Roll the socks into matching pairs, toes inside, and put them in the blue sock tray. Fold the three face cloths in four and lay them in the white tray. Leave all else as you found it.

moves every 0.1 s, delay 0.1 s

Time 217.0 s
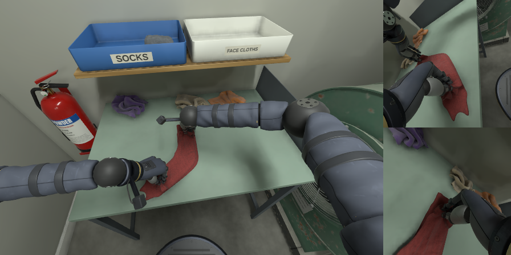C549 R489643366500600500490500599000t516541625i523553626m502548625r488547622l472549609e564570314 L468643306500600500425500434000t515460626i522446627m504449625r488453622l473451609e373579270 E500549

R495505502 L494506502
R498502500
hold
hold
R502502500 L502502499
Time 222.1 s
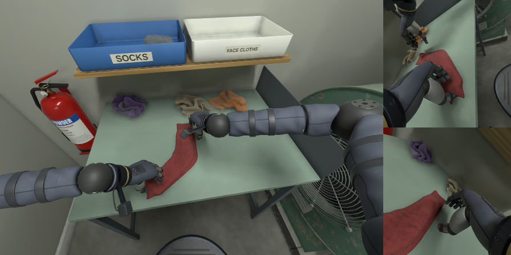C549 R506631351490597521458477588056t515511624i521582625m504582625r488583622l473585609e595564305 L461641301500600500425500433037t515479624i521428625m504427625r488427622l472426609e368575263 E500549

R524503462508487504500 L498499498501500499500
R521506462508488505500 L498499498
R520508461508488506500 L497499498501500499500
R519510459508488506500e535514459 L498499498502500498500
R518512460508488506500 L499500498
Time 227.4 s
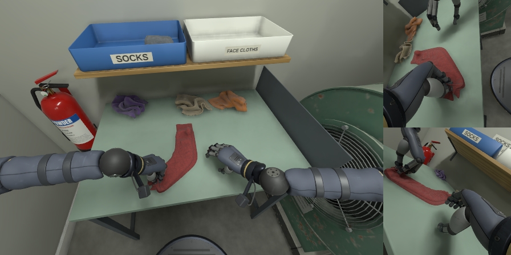C549 R520637322469589534439454565056t515511624i521582625m504582625r488583622l473585609e623576273 L467642308484598485429478434000t515461625i522449626m503451624r487453622l472451609e378577280 E500549

L508493507489500512500
L508494508489500512500
L509495508489500512500
L509497508489500513500
L509499508489500513500
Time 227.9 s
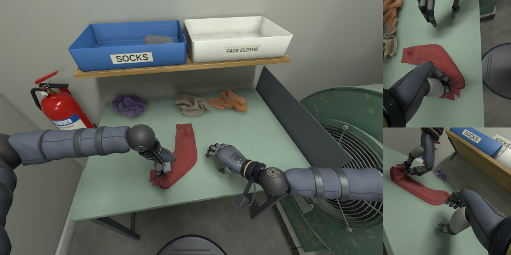C549 R520637322469589534439454565056t515511624i521582625m504582625r488583622l473585609e623576273 L470639311463586466437449441000t515460625i522449626m503451624r487453622l472451609e393576296 E500549

L509502508488500512500
L509504509489500512500
L509506509489500512500
L510507508490501511500
L510508508491500510500
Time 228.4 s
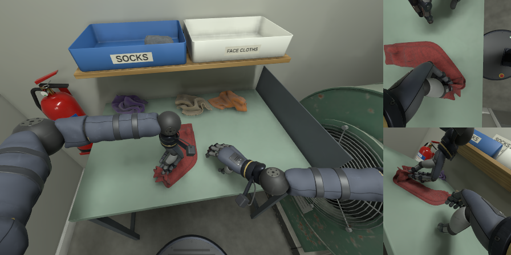C549 R520637322469589534439454565056t515511624i521582625m504582625r488583622l473585609e623576273 L475641315446568450450426454000t515460625i522449626m503451624r487453622l472451609e411576306 E500549

L507508507494500507500
L505507504497500504500
L502504501499500502500
hold
L500500500500500500500
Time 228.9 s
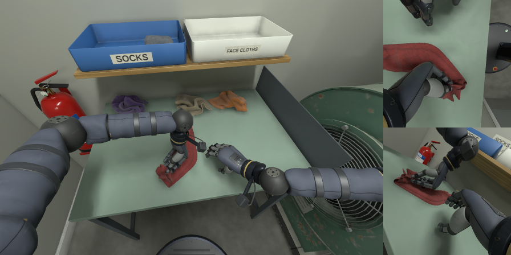C549 R520637322468589534439454565056t515511624i521582625m504582625r488583622l473585609e623576273 L476643317442562447455421458000t515460625i522449626m503451624r487453622l472451609e418578309 E500549

hold
L501500501
L502500502
L503500503
L505500504
L506500506e507497503
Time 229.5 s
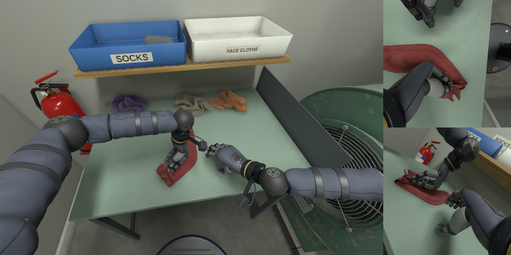C549 R520637322468589534439454565056t515511624i521582625m504582625r488583622l473585609e623576273 L478643318442562446455421458000t515460625i522449626m503451624r487453622l472451609e420578309 E500549

L507500507e509496504
L507500506
L505500504
L503500503
hold
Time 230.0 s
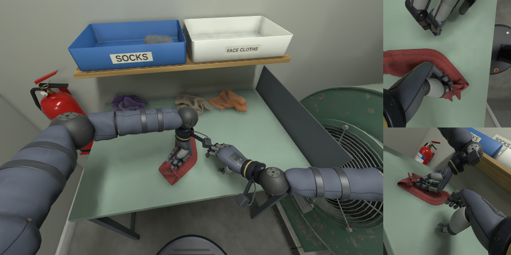C549 R520637322468589534439454565056t515511624i521582625m504582625r488583622l473585609e623576273 L481643321442562446455421458000t515460625i522449626m503451624r487453622l472451609e424577310 E500549

hold
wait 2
L501498500501500499500t505465482i497520491m501506497r500498500l500498500
L501496501502500497500t502486493i499501498m501492500r499486502l497490502
L501496502503500497500t500514500i499480501m500475502r498474502l498473501
L501497501503500497500t500528500i500473499m500471501r500468501l500472500
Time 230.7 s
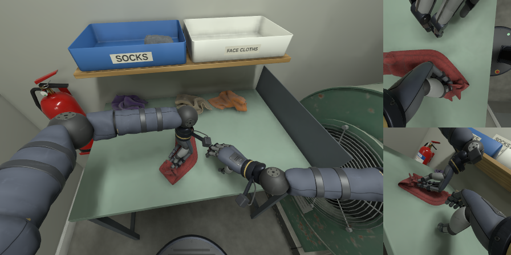C549 R520637322468589534439454565056t515511624i521582625m504582625r488583622l473585609e623576273 L481642321444565448453424456000t515458623i522443626m504443625r486441624l470440611e422576310 E500549

L502497501503500497500t500533501i499477499m501476501r501479498l502479499
L501496501503500496500t500520500i500486499l502490499
L501496501505500494500t500506500l501495499
L500496500508500492500i500498500m500497500
L499496499510500490500m499500500r500499500l501499499
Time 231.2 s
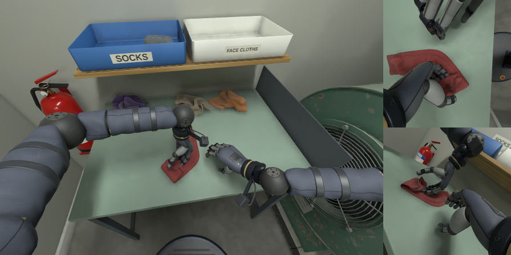C549 R520637322468589534439454565056t515511624i521582625m504582625r488583622l473585609e623576273 L482640322452576456444435448054t515488625i521419626m504418626r487420622l472417609e417575309 E500549

L498496498510500488500t500499500
L497496498511500488500m500501500
L497496498511500488500
L497495497511500488500
L497494497511500488500
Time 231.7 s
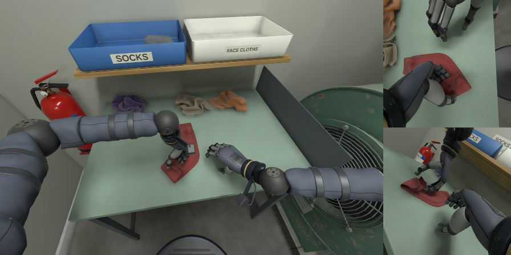C549 R520637322468589534439454565056t515511624i521582625m504582625r488583622l473585609e623576273 L482639322469591472433458438053t515487625i521419626m504419626r487419622l473417609e402576302 E500549

L497494497511500488500
L496495497511500488500
L495496496511500488500
L495496495511500487500
L496496496511500487500
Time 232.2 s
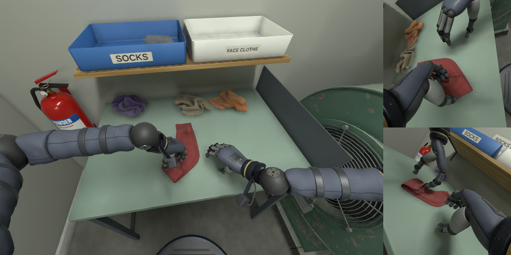C549 R520637322468589534439454565056t515511624i521582625m504582625r488583622l473585609e623576273 L480636321493600494427491432053t515487625i521419626m504419626r487419622l473417609e388579291 E500549

L497497497511500488500
L498497498511500488500
L498498498510500489500
L498499498506500493500
hold
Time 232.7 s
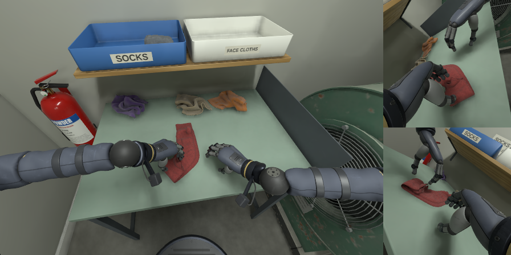C549 R520637322468589534439454565056t515511624i521582625m504582625r488583622l473585609e624576273 L480635320510599510427514433053t515487625i521419626m504419626r487419622l473417609e379582279 E500549

hold
hold
L497500498t500497500i500502500m500501500r500501500l500501500
L492501495499500501500t500492499i500504499m500502499e495494496
L489502493t500498500i500501500m500501500e493492494
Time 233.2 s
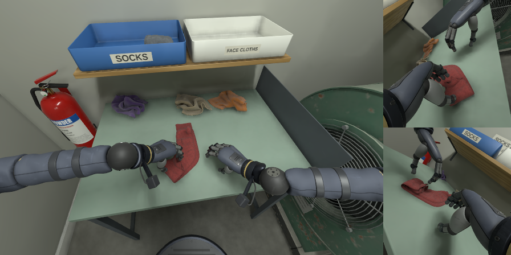C549 R520637322468589534439454565056t515511624i521582625m504582625r488583622l473585609e623576273 L478635319509599509427513433047t515483624i521422625m504421625r487420622l473418609e378581278 E500549

L488504492498500502500t500501500
L491507494497500503500
L495511496495500505500
L498515498494500506500t500501500
L500516499494500507500
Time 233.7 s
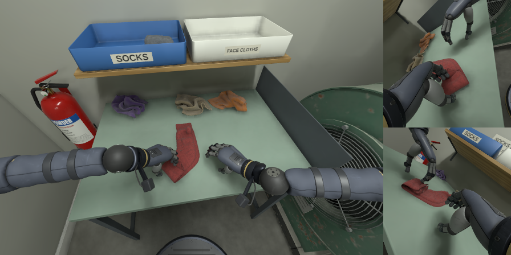C549 R520637322468589534439454565056t515511624i521582625m504582625r488583622l473585609e623576273 L474641316502600501427502432050t515485624i521420626m504420626r487420622l473418609e378580278 E500549

L502513502494500507500
L506508505494500507500
L510504510494500507500
L514501513494500507500
L516500514495500506500
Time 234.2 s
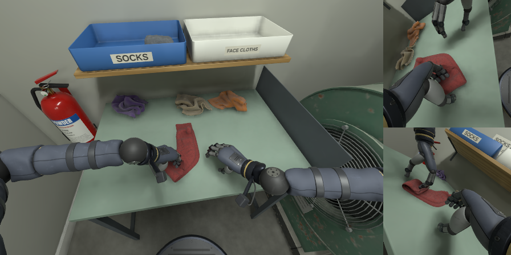C549 R520637322469589534439454565056t515511624i521582625m504582625r488583622l473585609e623576273 L478644319490599491427487433050t515485624i521421626m504420626r487420622l473418609e387581288 E500549

L515499513496500504500
L510497510
L505495505501500499500
L499493499504500496500
L494493494506500494500
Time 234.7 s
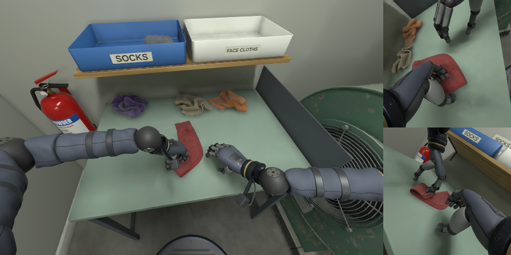C549 R520637322468589534439454565056t515511624i521582625m504582625r488583622l473585609e623576273 L482642323489599490427485433050t515485624i521421626m504421626r487420622l473418609e391581293 E500549

L489496490507500493500
L486499487507500492500
L486501488507500492500
L489503490506500493500
L493507492505500494500
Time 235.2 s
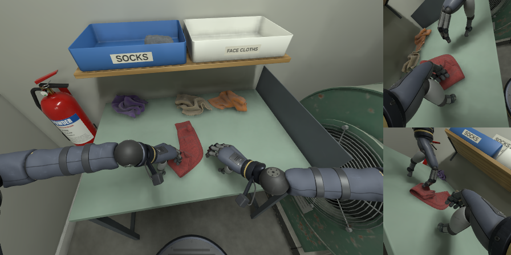C549 R520637322468589534439454565056t515511624i521582625m504582625r488583622l473585609e623576273 L476642318502600502427503432050t515485624i521421626m504421626r487420622l473418609e380582280 E500549

L496512495504500495500
L497513498503500497500
L498511499502500498500
L500507499
hold
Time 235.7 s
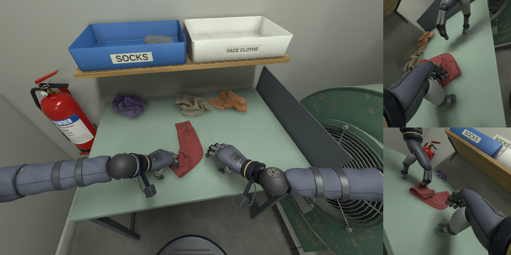C549 R520637322468589534439454565056t515511624i521582625m504582625r488583622l473585609e623576273 L475647317508599507427511433050t515485624i521421626m504420625r487420622l473418609e377585275 E500549

hold
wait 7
L500497500t500498500i500503500m500503500r500503500l500503500
L501493501t500496500m500502500r500506500l500506500
L503492503t501485498i500508499m500504499r500506500
L505493505t500496500i500503500m500502500r500505500l500504500e503496508
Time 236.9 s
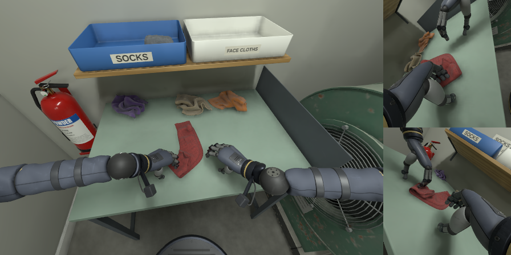C549 R520637322468589534439454565056t515511624i521582625m504582625r488583622l473585609e623576273 L476645317508599507427511432042t515480624i521424625m504423625r487425622l473423609e378585275 E500549

L508496508501500499500t501488498i500508499m500505499r500505500l500504500e506499509
L509499509t500506500i500498500m500501500r500498500l500498500
L507502506t500506500
L504505503t499508501
L501508501
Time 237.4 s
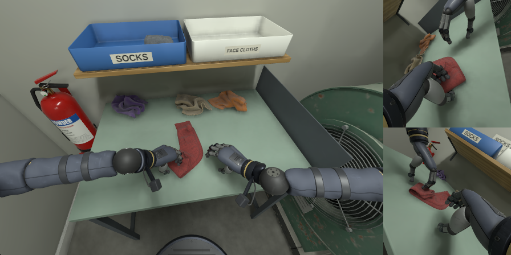C549 R520637322468589534439454565056t515511624i521582625m504582625r488583622l473585609e623576273 L479645321509599508427512433041t515481624i521425625m504425625r487424622l473422609e380585279 E500549

L500508501
hold
L500502500
hold
Lm500499501
hold
Lt500494500i500504500m500504500r500505500l500506500
L501500501501500499500t500495500m500505500
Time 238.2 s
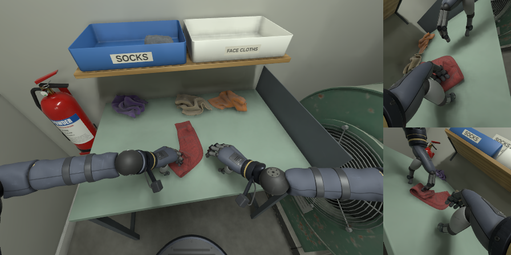C549 R520637322468589534439454565056t515511624i521582625m504582625r488583622l473585609e623576273 L479647321509599508427512433042t515482624i521425625m504425625r487424622l473422609e381586279 E500549

L502500502t500495500m500505500r500505500l500506500
Lt500496500i500504500m500505500r500505500l500505500
L501500501t500496500i500504500m500505500r500505500l500505500
L502500501t500496500i500504500m500505500r500505500l500505500
L502500501499500501500t500496500i500504500m500505500r500505500l500505500
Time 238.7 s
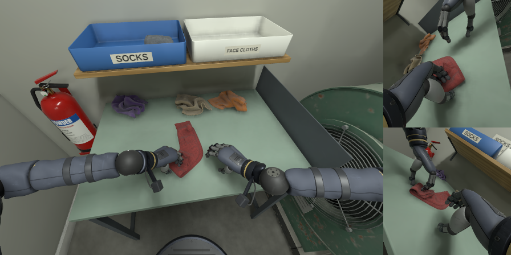C549 R520637322468589534439454565056t515511624i521582625m504582625r488583622l473585609e623576273 L480647322510599509427513433027t515474624i521431625m504432625r487433622l472432609e381587279 E500549

L502500501498500503500t500496500i500504500m500505500r500505500l500505500
L501500501497500503500t500496500i500504500m500505500r500505500l500505500
L501499502497500503500t500496500i500504500m500505500r500505500l500505500
L502499502497500503500t500496500i500504500m500505500r500505500l500505500
L502499502497500503500t500495500i500504500m500505500r500506500l500505500
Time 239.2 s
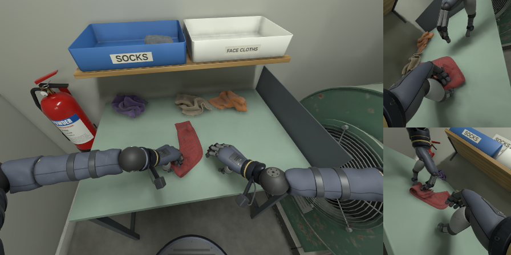C549 R520637322468589534439453565056t515511624i521582625m504582625r488583622l473585609e623576273 L481646322505600505427507432015t515468625i521438625m504440626r487441622l472440609e384586283 E500549

L501499502497500503500t500495500i500504500m500505500r500506500l500505500
L502499501497500504500t500495500i500504500m500506500r500506500l500505500
L502499501497500503500t500495500i500505500m500506500r500506500l500505500
Lt500494500i500505500m500506500r500506500l500505500
Lt500493499i500505500m500507499r500505500l501505500
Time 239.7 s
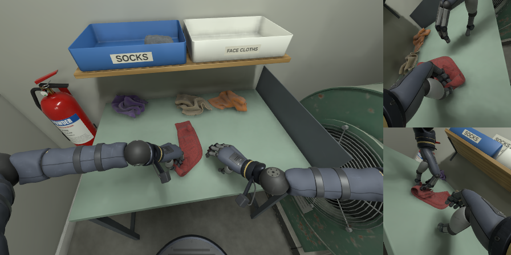C549 R520637322468589534439454565056t515511624i521582625m504582625r488583622l473585609e623576273 L481645323500600500427500432005t515464625i521443626m504446626r487449622l472447609e386584286 E500549

Lt500491499i500506500m500507499
Lt500495498i500507499
Lt500495498i500508498m500503498
Lt500488497m500506497
Lt502473490i499512495m501509495
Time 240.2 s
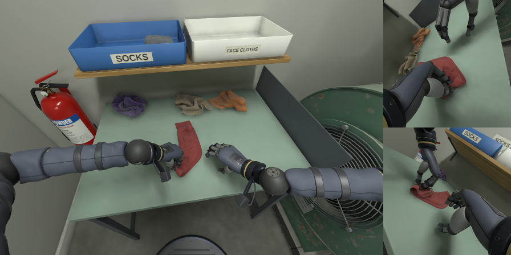C549 R520637322468589534439454565056t515511624i521582625m504582625r488583622l473585609e623576273 L481645323500600500426500432002t515465626i522448626m504449627r487453622l473451609e386584286 E500549

Lt504460481i498519491m501512493
Lt505456477i497522489m502514492
hold
Lm504513493
hold
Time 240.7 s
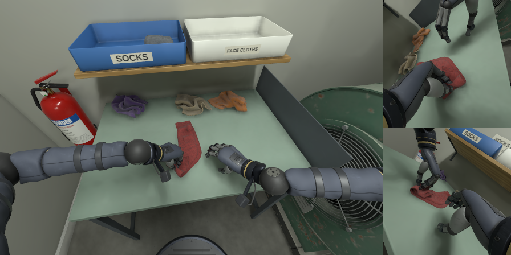C549 R520637322468589534439454565056t515511624i521582625m504582625r488583622l473585609e623576273 L481645323500600500427500432000t516462625i521447626m502450626r487453622l473451609e386584286 E500549

hold
L501498501499500502500
L501495501496500505500
L503491502493500508500
L504489503490500510500
L505487503489500511500
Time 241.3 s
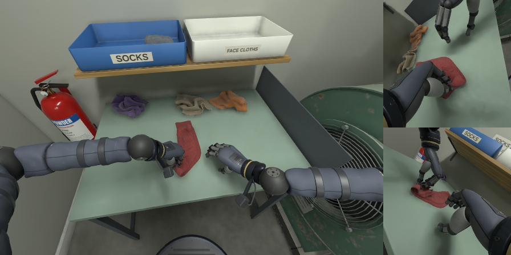C549 R520637322469589534439454565056t515511624i521582625m504582625r488583622l473585609e623576273 L482642323490599490427486433000t516461625i522446626m502451626r487453622l473451609e391581292 E500549

L504487503489500512500e525483525
L504488503489500512500i497524489
L505488504489500512500
L506488504489500512500
L505488505489500512500t504460478
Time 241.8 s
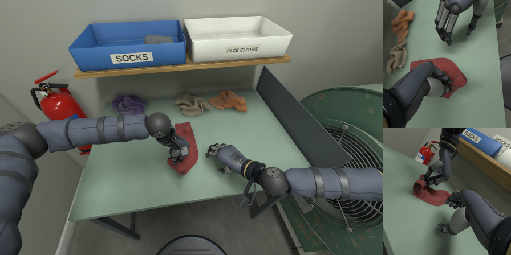C549 R520637322469589534439454565056t515511624i521582625m504582625r488583622l473585609e623576273 L484636324469590471434457439000t516460625i522446627m502452625r487453622l473451609e404574304 E500549

L505490504489500512500m503511494
L505491504490500512500
L505495503489500512500m503512494
L504498503489500512500
L504502503489501512500
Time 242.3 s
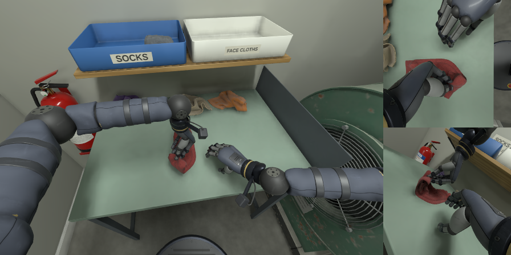C549 R520637322469589534439454565056t515511624i521582625m504582625r488583622l473585609e623576273 L485631326451574454446432450000t517460625i523445627m503452626r487453622l473451609e420570311 E500549

L503504502490500512500
L502504501491500510500
L502504501494500507500
L501503500497500504500
hold
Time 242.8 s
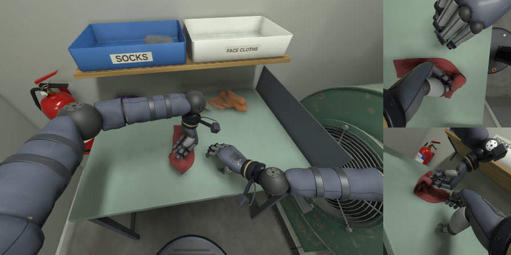C549 R520637322468589534439454565056t515511624i521582625m504582625r488583622l473585609e623576273 L486633326440558445458419460000t517459625i523445627m502453625r487453622l473451609e432571313 E500549

hold
hold
hold
L498501498499500501500
L496502496
L494504494499500501500
